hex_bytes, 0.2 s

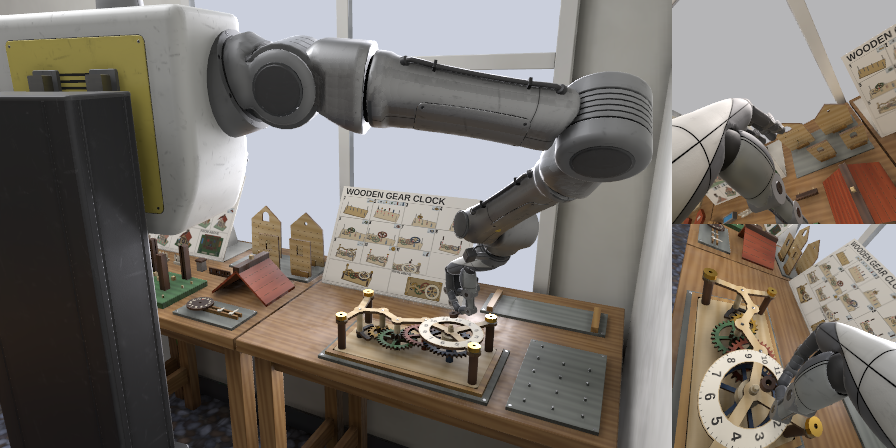R 249 489 980, -2 100 -4, -40 3 91, 0, tips 18 42 122, 20 57 124, 7 48 70, -11 46 61. L -285 236 1385, 0 100 0, -33 0 -94, 104, tips 9 10 133, 25 -112 135, 6 -113 135, -11 -113 131. Base. Camera 607, -1 29 96, 100 2 0

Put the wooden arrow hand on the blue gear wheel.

8327F985D80881380DFFF800800800800800800800800800800800800800800800800800800000800800800800800800800800800800800800800800800
